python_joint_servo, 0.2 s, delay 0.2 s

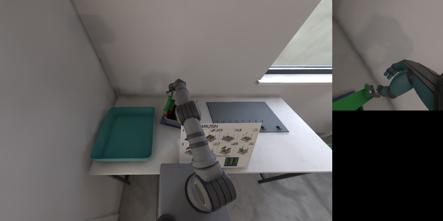R joints -20 60 -26 56 52 25 -37, 720 116 148, 16 3 -99, 96 24 16, 30, tips 17 21 104, 20 64 105, 6 64 105. Torso joints 581. Base. Head 0 50. Camera 17 160 749, 64 0 -77, 0 -100 0
arm.servo_j([-0.358, 1.055, -0.452, 0.980, 0.903, 0.442, -0.646])
arm.gripper.move(0.030)
arm.move_thumb(0.017, 0.021, 0.104)
arm.move_index(0.020, 0.064, 0.105)
arm.move_middle(0.006, 0.064, 0.105)
torso.move(0.581)
base.move(0.000, 0.000, 0.000)
head.move(0.000, 0.871)

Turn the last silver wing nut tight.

arm.servo_j([-0.347, 0.925, -0.344, 1.184, 0.950, 0.364, -0.840])
arm.gripper.move(0.037)
arm.move_thumb(0.010, 0.014, 0.104)
arm.move_middle(0.006, 0.065, 0.105)
